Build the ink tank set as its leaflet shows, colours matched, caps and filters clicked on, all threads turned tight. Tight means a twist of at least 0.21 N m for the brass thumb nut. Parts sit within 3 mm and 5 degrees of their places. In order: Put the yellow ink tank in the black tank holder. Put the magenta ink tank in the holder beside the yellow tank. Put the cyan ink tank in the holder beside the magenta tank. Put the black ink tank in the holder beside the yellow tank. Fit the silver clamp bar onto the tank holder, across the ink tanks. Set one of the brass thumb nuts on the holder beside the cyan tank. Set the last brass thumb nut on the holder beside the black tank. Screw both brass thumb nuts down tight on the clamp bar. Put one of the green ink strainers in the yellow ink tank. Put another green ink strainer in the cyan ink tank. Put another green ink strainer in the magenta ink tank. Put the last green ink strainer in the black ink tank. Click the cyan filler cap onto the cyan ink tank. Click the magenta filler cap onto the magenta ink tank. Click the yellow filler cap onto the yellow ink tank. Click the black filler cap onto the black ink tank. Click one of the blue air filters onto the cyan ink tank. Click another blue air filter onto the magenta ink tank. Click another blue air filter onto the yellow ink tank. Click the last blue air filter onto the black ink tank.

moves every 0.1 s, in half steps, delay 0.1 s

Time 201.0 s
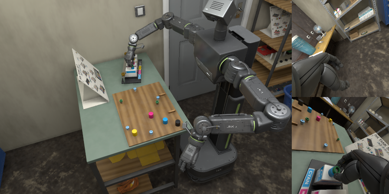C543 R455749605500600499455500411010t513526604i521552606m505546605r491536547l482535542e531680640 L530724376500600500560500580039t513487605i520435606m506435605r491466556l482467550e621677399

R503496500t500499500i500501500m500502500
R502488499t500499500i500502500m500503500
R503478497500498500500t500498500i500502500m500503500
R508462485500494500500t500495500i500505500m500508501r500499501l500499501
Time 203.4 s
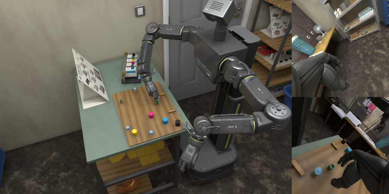C543 R498762527500600500551500414043t513512605i520567606m505567605r492533555l482532550e502682609 L530724376500600500560500580039t513487605i520435606m506435605r491466556l482467550e621677399

hold
R510506497497496500500
hold
R501500502
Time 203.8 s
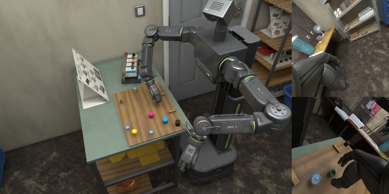C543 R502765524500600500555500417043t513512605i520567606m505567605r492533555l482532550e500684605 L530724376500600500560500580039t513487605i520435606m506435605r491466556l482467550e621677399

hold
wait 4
R501498504
hold
hold
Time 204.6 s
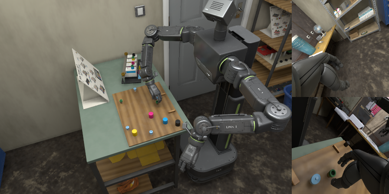C543 R502765524500600499555499417043t513512605i520567606m505567605r492533555l482532550e500685605 L530724376500600500560500580039t513487605i520435606m506435605r491466556l482467550e621677399

hold
R503516503t500503500i500497500m500497500
R503530503t500505500i500495500m500495500
R503540503t500505500i500495500m500495500
R503536503t500505500i500494500m500495500
